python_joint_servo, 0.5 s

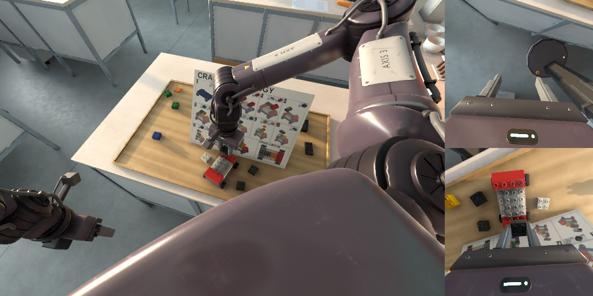R joints 102 50 -124 117 -64 -4 37, 398 -215 107, 0 1 -100, 89 45 0, 31. L joints 117 59 -129 136 -70 -1 -57, 330 225 168, 0 0 -100, -63 -78 0, 74. Torso joints 883. Base. Head -30 59. Camera 115 -34 679, 44 -26 -86, -51 -86 0
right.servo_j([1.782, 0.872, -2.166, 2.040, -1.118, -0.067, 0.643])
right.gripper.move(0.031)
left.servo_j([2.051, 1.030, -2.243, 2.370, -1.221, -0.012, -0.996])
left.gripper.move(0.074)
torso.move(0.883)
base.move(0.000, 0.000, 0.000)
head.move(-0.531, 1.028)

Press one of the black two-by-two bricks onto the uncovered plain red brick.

right.servo_j([1.748, 0.848, -2.170, 1.999, -1.092, -0.078, 0.619])
right.gripper.move(0.019)
